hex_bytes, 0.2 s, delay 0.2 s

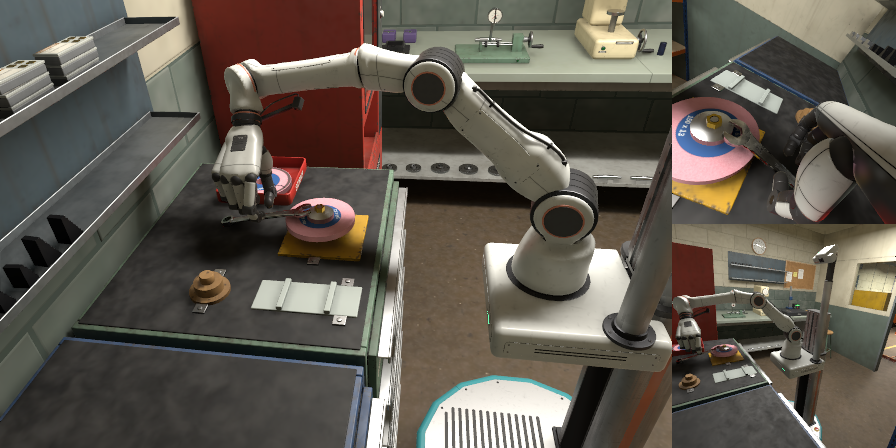R -190 620 931, 14 99 -8, -23 -5 -97, 15, tips 24 41 155, 25 92 156, 8 61 106, -14 57 94, -31 55 84. Base. Camera 667, -3 57 82, 100 5 0

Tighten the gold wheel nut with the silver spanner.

7FA800802800800800E50800800800800800800800800800800800800800800800800800800
